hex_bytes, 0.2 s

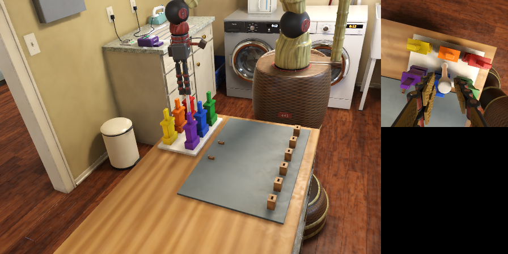R -67 490 1085, 0 100 0, 17 0 99, 37. Base. Camera 708, -5 53 85, 100 10 0

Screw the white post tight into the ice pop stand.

7FB8008078007FC2C5B8E800800800
